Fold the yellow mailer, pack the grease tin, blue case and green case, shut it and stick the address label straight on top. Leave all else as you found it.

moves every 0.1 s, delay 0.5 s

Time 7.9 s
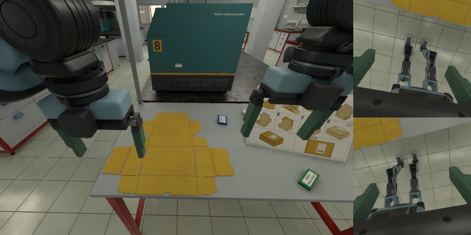C537 R549553297493600495600507497110e617534274 L467559290500600500600500496110e396531288

R472496492486505516500e500504501
R471493493484507517500e500505501
R469489494483508518500e500506501
R469486497481510518500e501508501
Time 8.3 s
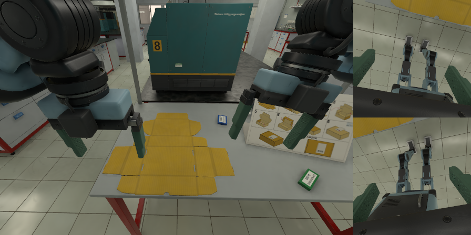C537 R540555293477596482597522493110e617535275 L467559290500600500600500496110e396531288

R469482502480512519500e501507501
R470479507478514519500e501508501
R471476513477516519500e501507500
R474475521475518519500e501507500
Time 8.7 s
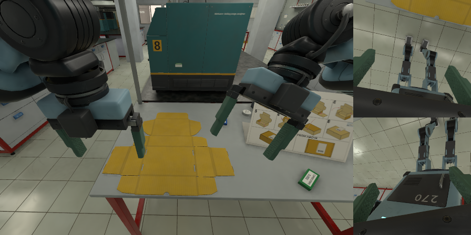C537 R527552290453581465588542477110e617537276 L467559290500600500600500496110e396531288

R477475530474520518500e500507501
R482478540472522517500e501509501
R486480548471524516500e501508500
R493486557469526515500e501509500
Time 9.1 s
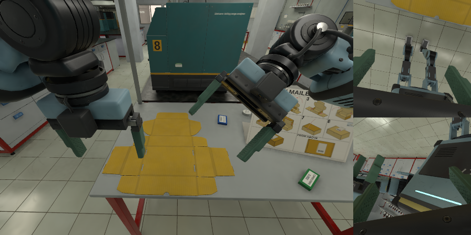C537 R514544291426551456567552447110e617540276 L467559290500600500600500497110e396531288

R499494563468527514500e501509500
R506506570467528512500e501510500
R513515573466529510500e500509501
R518526572465529508500e500509501
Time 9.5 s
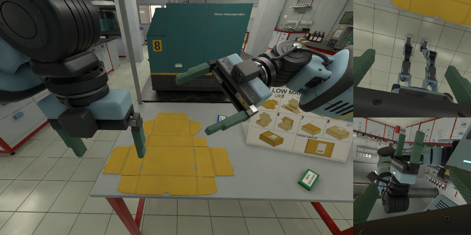C537 R505533306406513470533536413110e617543277 L467559290500600500600500496110e396531288

R522536568463528508500e498509502
R522539562462527508500
R520541554461526508500
R515542546461525509500
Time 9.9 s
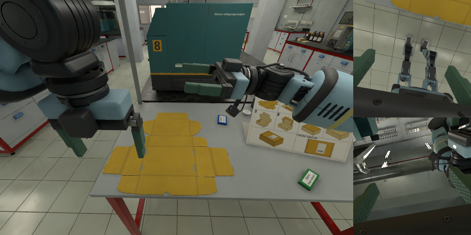C537 R505532334401488511490491401110e617547277 L467559290500600500600500496110e396531288

R511538538461524511500
R508535530461524514500
R505531523462525517500e481500513
R503528517463525519500e480499513
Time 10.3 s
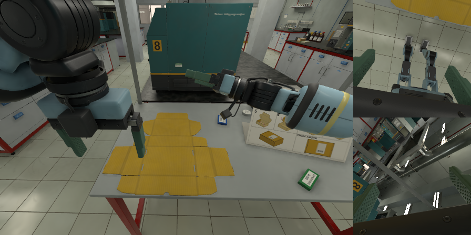C537 R514548363416496554459439432110e615550279 L467559291500600500600500496110e396532288

R500523512466524520500e480500512
R498520508469523521500e481502511
R497518504471523521500e481502510
R495517500472523521500e482502509
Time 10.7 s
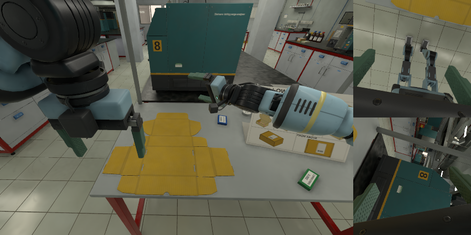C537 R519564378438522576461408495110e608550284 L467559290499600500600501496110e396531288

R494516498473523520500e482502508
R496519495474523518500e483503507
R499518493475523516500e485502506
R503522492474523514500e486503505
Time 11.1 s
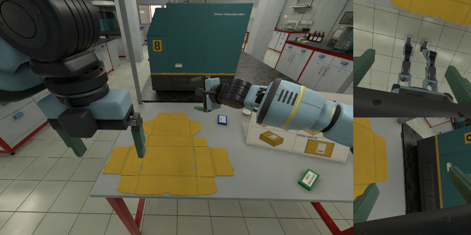C537 R519574383456545578498413549110e600550289 L467559290500600500600500496110e396531288

R507527490474524512500e487504504
R513527488475525509500e490502503
R518529485475525507500e492503503
R522530483475525505500e495504502
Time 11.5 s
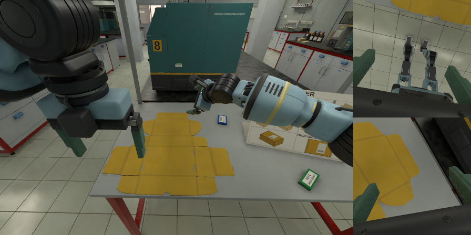C537 R517582381466564569542444572110e593552292 L467559290500600500600500496110e396531288

R524527482476524503500e495502502
R525525482477522501500e495502502
R523521482480520500500e496502502
R520518483482518499500e497503501
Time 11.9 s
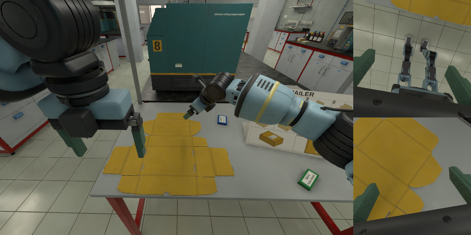C537 R522594377476582551575482564110e588554293 L467560291500600500600500496110e396532288

R518513484485515499500e498502501
R515510486487513499500e499501500
R512508488489511499500
R509507490491508499500
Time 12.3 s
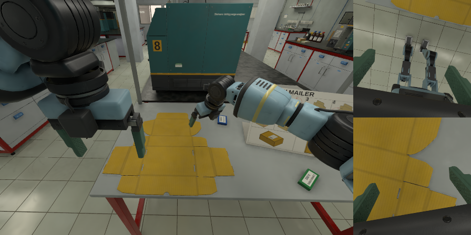C537 R532605369486596526593503536110e587555294 L467559290500600500600500496110e396531288

R506503493494506499500
R504502495496504499500
hold
hold
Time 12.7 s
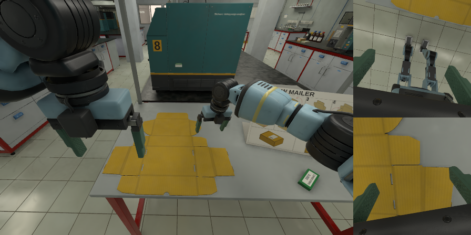C537 R539610362491599507599508513110e586555294 L467559290500600500600500496110e396531288

hold
L493515514501500500500e489500493
L486529528502500500494e480499487
L481535533e479507488
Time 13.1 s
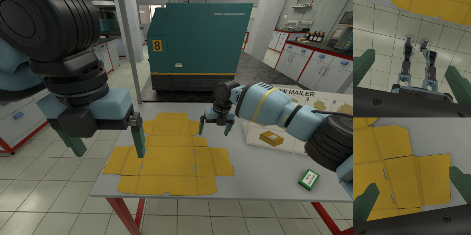C537 R542612359493600500600507504110e586556294 L467559290500600500600500496110e396531288

L481535533502500500500
L483534533
L483534533502500500495
L483535533502499499500
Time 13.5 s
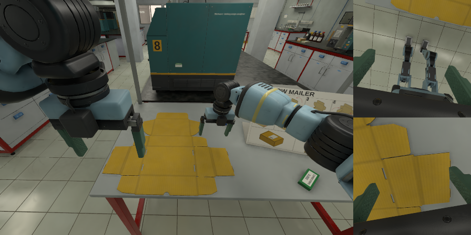C537 R542612360493600500600507504110e586556294 L465564295499600501600501497108e391532286

L482535532502499500500
L482534533503500500500
L483534533503500500491
L483534533e498513499
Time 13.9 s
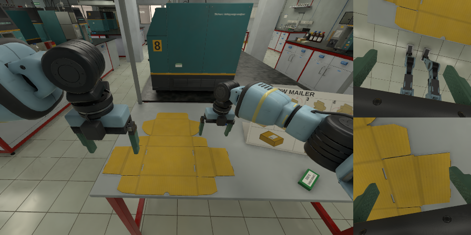C537 R542612360493600500600507504110e586556294 L458579309499600503600501496099e386540283

L483535532502500500500e500512500
L483534533503500500500
L484532530
L490520519
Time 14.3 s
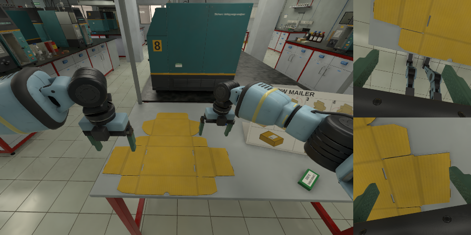C537 R542612360493600500600507504110e586556294 L450594323500600505600500497092e384548282

L497507507
hold
L501499499501500500500
hold
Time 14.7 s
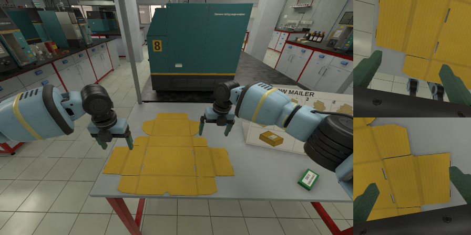C537 R542612360493600500600507504110e586556294 L443609337500600508600500497090e384554283

hold
R501510502500500500478 L517503511501500500500
R501520505500500500460 L535507521502500500500
R501525506500500500460 L542514523503500500500
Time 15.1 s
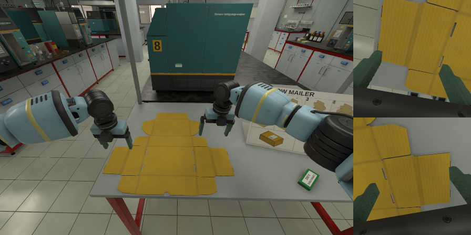C537 R542612360493600500600507504110e586556294 L441612340500600508600500497090e385555283

R501524506501500500460 L540519521504500500500e534507519
R501523505501500500464 L537525516504500500500
R501521505 L535527512504500500500
R500513503 L532529506503500500500
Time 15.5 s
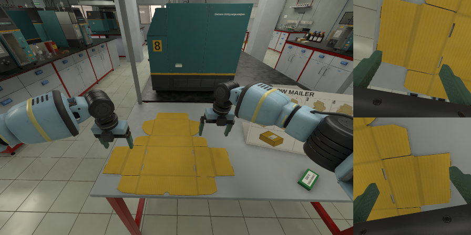C537 R542615360493600500600507504103e585558294 L447613343500600510600500497090e391556288

L527528502502499499500
L517525500502500499500
L508521499501500500500
L503517500
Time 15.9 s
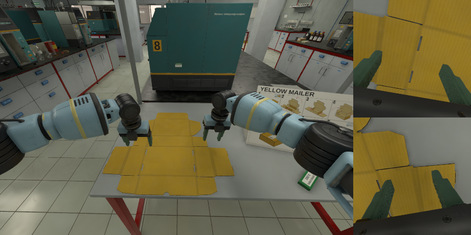C537 R542625363493600500600507504046e581563294 L463622351500599515600501497090e406561295

L501514500
R501500501 L499513500e500503500
L499511500
L499512500
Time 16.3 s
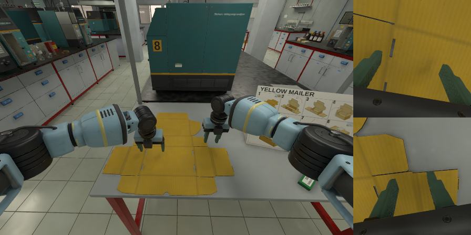C537 R542627363493600500600507504045e580564294 L473634352500598517600500497090e413567296

L499512499
L503512493
L508512485
L512512478
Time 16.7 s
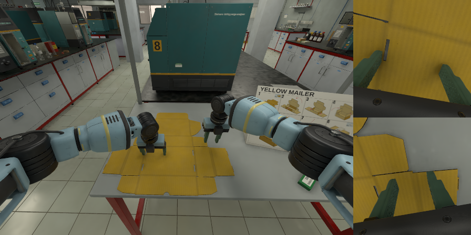C537 R542627363493600500600507504045e580564295 L474638352500598518600500497090e414568297

R500499500 L512513476
L512513477
L511513477
L508513482
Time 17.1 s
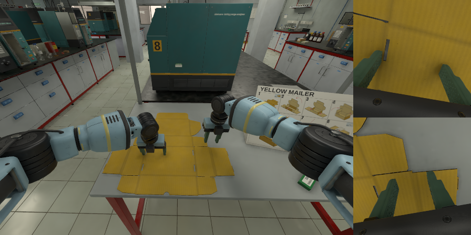C537 R542627363493600500600507504045e580564295 L474638351500598519600500498090e413568296

hold
L501513495
L500513497
hold
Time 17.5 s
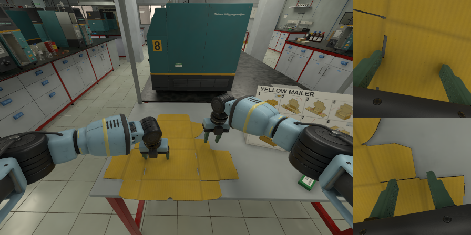C537 R542627363493600500600507504045e581564295 L479638344500598520600500498090e413569296

hold
hold
hold
R500500502
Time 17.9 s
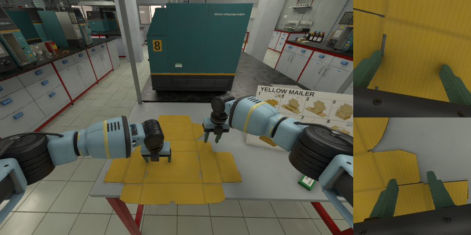C537 R542627363493600500600507504045e581564295 L480638342500598519600500498090e413569296

R500501503
hold
hold
hold
R501500500 L501512496 B501500501
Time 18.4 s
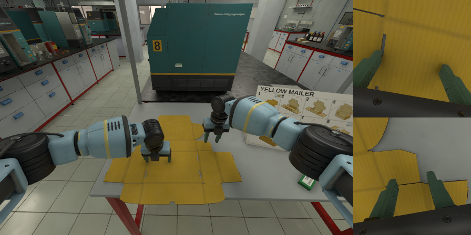C537 R542627363493600500600507504045e580564295 L480638342500598519600500498090e413569296

R503500496 L502512493499501500500 B504500502
R505500492 L504513490 B507500504
R506501490500501500500e517496496 L505513488498502500500 B510500505
R506501489 L506513486 B511500505
R506500490499501500500 L506513487498502500500 B511501505
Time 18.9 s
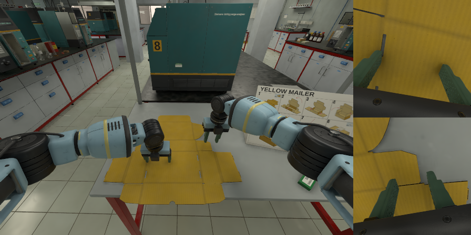C537 R542627364493600500600507504045e580564295 L480638342500598519600500498090e413569296

R505502491499501500500 L505513490 B509501504
R502501496 L503513493 B505500503
hold
hold
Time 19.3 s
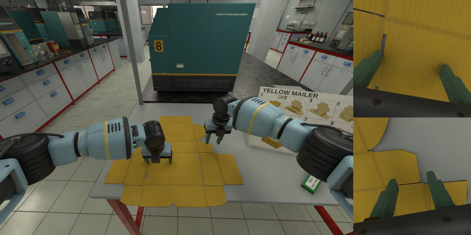C537 R544627360493600501600507503045e587563294 L481638339500598519600500497090e413569297

hold
hold
hold
R499503503 L500501501500500500500
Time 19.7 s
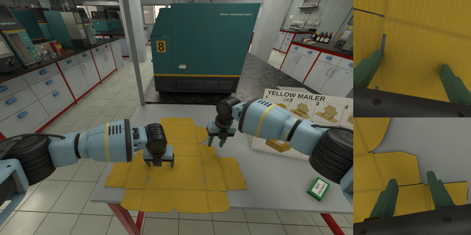C537 R546627356493600501600507502045e591563292 L483638336501598518600500495090e413569296

R498507505499499500500
R497516503
R497525501
R498525500
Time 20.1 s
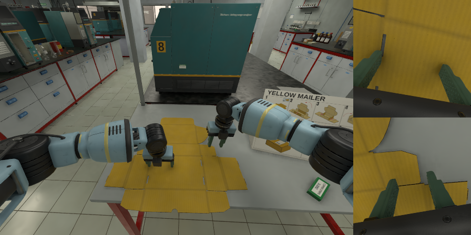C537 R546627357493600500600507502045e591563292 L483638336501598518600500496090e413569296

R499517500
R498509500
R495506499
R493505499
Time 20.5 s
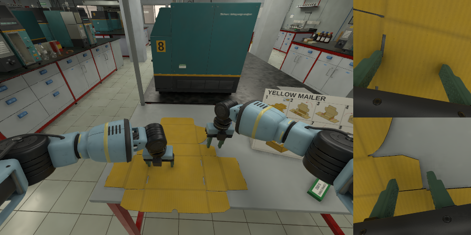C537 R544634358493600499600507503045e587567292 L483638336501598518600500496090e413569296

R490505499
R490504499
R492502499500499503500
R494500499502499505500
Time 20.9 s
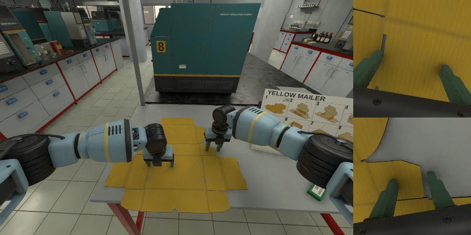C537 R544637358494600500600506503046e585568293 L483638336501598518600500496090e413570296

R496497500505499509500
R497495500509499512500
R499493500511499513500
R500493499512499513500e534502484
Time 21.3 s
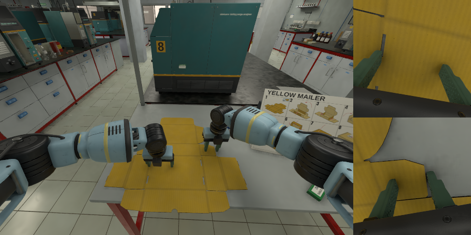C537 R542637358494600500600506503046e584568293 L483638336501598518600500496090e413569296

R499493500512501512500
R498492501508506511500
R497492502504511510500
R496491502501513508500
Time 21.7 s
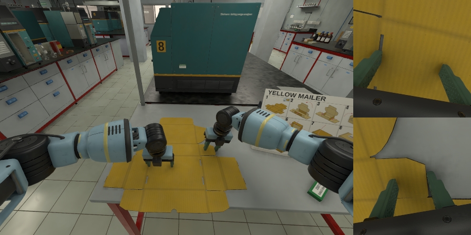C537 R541635358479597512598520506045e596570288 L483638336501598518600500496090e413569296

R494489502499511507500
R489484502495503506500
R484480501491495505500
R478483500489492502500
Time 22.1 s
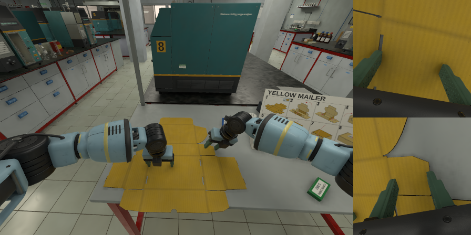C537 R541631358466590526594535502045e606571282 L483638336501598518600500496090e413569296

R474490500489492500500
R471495500489493497500
R471499500490494494500
R472505500494497492500
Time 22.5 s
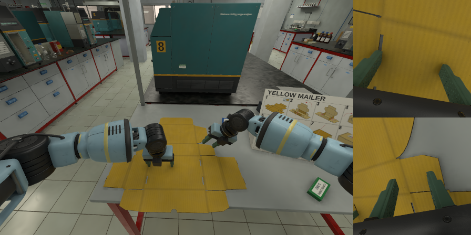C537 R536624359459589522590543494045e604570284 L483638336501598518600500496090e413569296

R474510501498499491500
R477517501499500489500e462496508
R480521501499500487500
R486525501500500486500
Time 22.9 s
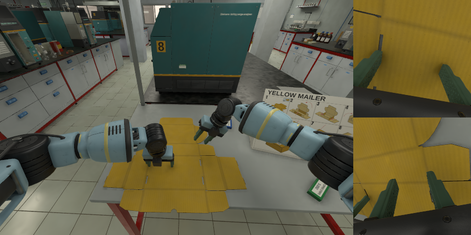C537 R524621359461592503592539497045e587567292 L483638336501598518600500496090e413569296

R493524499500499486500
R501503500500495485500
R508477501500490485500
R513466501501486489500
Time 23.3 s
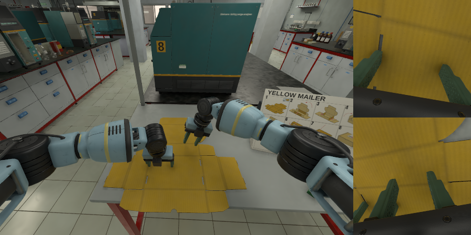C537 R514628359477597500597523496045e570566296 L483638336501598518600500496090e413569296

R518469498500485493500
R523472493500483499500
R524474488500482503500e546484500
R520483482499481504500e544488497
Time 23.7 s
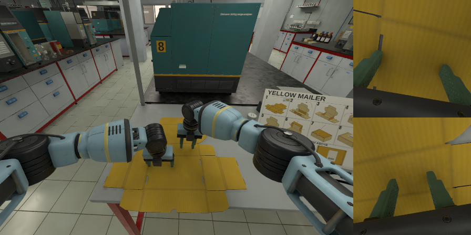C537 R514629359499600499600501504045e558564296 L483638336501598518600500496090e413569296

R512492477499481503500
R506499472500481501500
R503500470501481500500
R501502465500481500500
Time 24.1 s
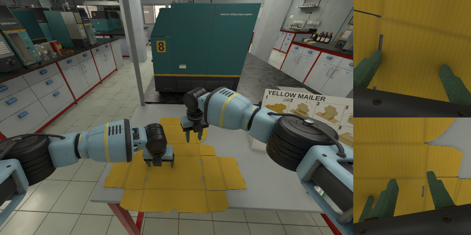C537 R523616356503600501596497529045e571556297 L483638336501598518600500495090e413569296

R501502462500481500500
R501502460500480500500e522498492
R501503459500480500500e520497492
R500503460500481500500
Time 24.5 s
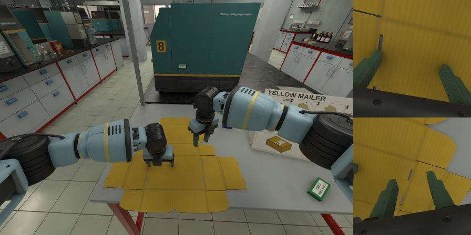C537 R526614344500600502583499555045e585555294 L483638336501598518600500495090e413569296

R499504462501481499505
R499505466504482498500
R498506470506483498513
R495508473508484497500
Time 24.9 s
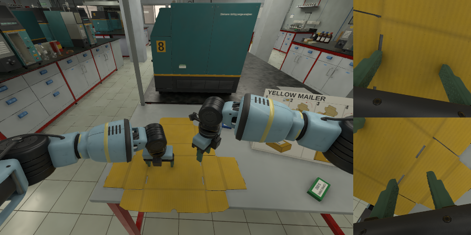C537 R527615327500600503563498577045e595554291 L483638336501598518600500495090e413569296

R491510475510485497509
R489513476511485497500e492502504
R488515477512485496508e486503506
R487516478512485496500e482507508
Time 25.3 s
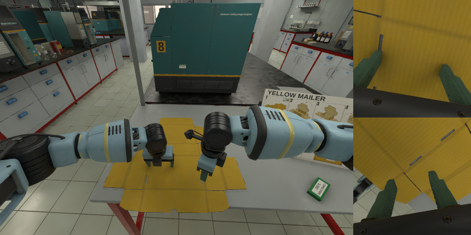C537 R526617312501600509540491591058e600555288 L483638336501598518600500495090e413569296

R486516480510486497500e481509507
R491510487506491498500
R497502496
hold
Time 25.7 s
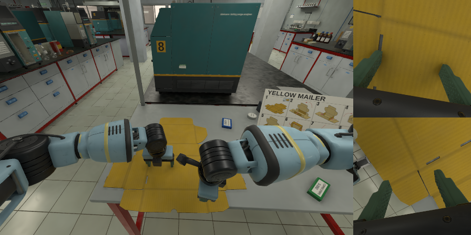C537 R522622301502597526517474595075e597556290 L483638336501598518600500495090e413569296

hold
hold
hold
R500501500
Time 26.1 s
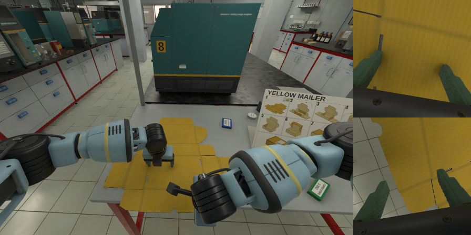C537 R518627296501593536503464593075e591559292 L483638336501598518600500495090e413569296

hold
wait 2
R500482503 L500504500
R500467507500501501500 L500507500
R501476511498508502500 L500511500
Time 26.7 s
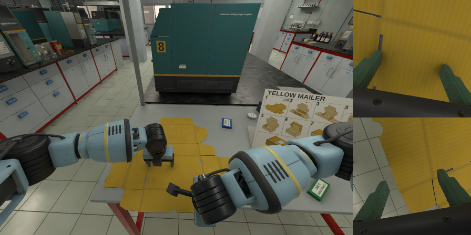C537 R518627296501593536503464593075e591559292 L483638336501598518600500495090e413569296

R503494514496515503494 L500513501
R504502516495518504500 L500514500
R506501516496518504500
R508500518496518504500
R510501519496519504494
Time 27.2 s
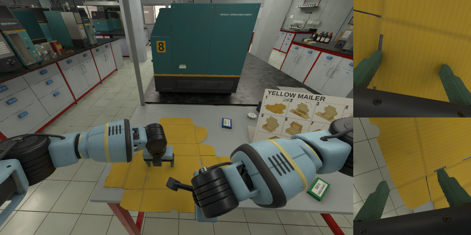C537 R518618298501593536505464593075e593554292 L483638337501598519600500495090e413570296

R511501520495519504500e508500497
R511500521495518504500
R512499523496518504500
R513500523496518504495
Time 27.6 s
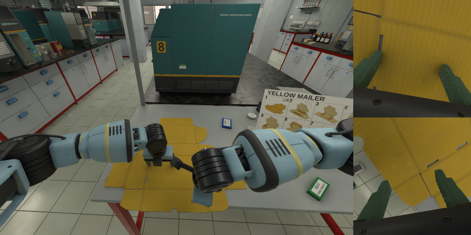C537 R520618304504596529532471591069e595556291 L483638337501598519600500495090e413570296

R514501524496518504500
R514501525496519504500
R514501525496519504500
R514501524496518505494
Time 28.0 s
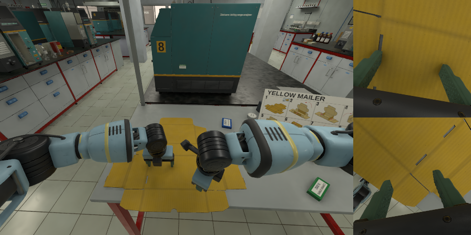C537 R525618312505598520557480579063e599557290 L483638337501598519600500495090e413570296

R514500525496518505500
R513500525496518504500
R512501524496518504500e498499501
R511502524496518504493
